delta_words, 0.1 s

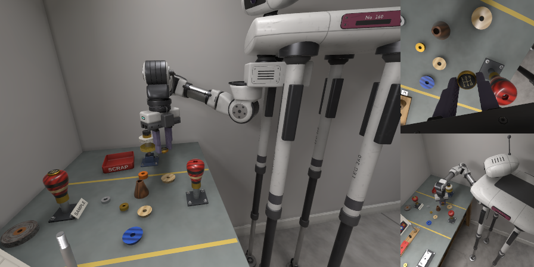R -121 229 522, 0 100 0, 71 0 70, 28. Base. Camera 421, -1 33 94, 100 2 0

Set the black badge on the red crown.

R right 37 up 3 near 3 ccw 21 close 10 B500500500
